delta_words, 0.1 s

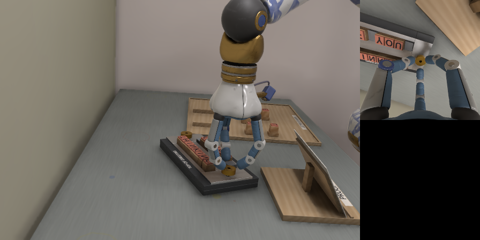R 110 287 640, 1 100 0, 16 0 -99, 26, tips 0 -21 146, 19 10 146, -18 11 146. Base. Camera 347, 2 32 95, 100 -6 0

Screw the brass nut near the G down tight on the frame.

R right 0 ccw 27 open 3t500498501i500500500m498501500 B500500500
